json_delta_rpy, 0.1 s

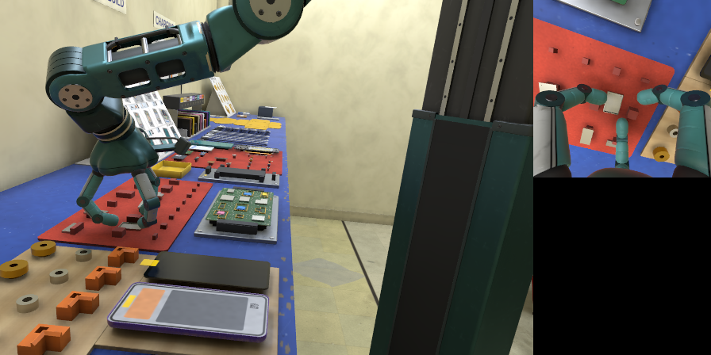R 450 -141 19, -14 1 -99, 58 81 -7, 47, tips 0 -32 136, 28 16 137, -27 16 137. Base. Camera 474 457 262, -38 -89 -25, -93 37 9

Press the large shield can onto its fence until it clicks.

{"arm": {"position": {"x": 0.1, "y": -0.5, "z": -3.9}}}
